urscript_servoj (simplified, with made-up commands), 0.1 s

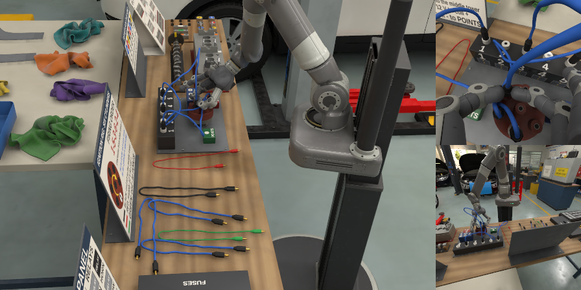R joints 2 32 -44 133 73 75 -78, 520 -147 118, 63 38 -68, 51 -86 -1, 9, tips 0 -18 157, 30 95 176, 0 14 161, -30 94 177. Torso joints 812. Base. Camera 198 1501 1171, 11 -79 -60, -99 -17 3
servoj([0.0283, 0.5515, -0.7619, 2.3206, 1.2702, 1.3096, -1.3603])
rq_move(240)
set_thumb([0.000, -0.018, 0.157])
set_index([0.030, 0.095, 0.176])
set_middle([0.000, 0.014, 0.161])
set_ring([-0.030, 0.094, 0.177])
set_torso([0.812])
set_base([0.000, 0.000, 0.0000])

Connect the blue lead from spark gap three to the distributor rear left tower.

servoj([0.0334, 0.5599, -0.7547, 2.3223, 1.2783, 1.3081, -1.3782])
rq_move(255)
set_thumb([0.000, -0.002, 0.149])
set_index([0.030, 0.094, 0.176])
set_middle([0.000, -0.012, 0.143])
set_torso([0.811])
set_base([0.000, 0.000, 0.0002])
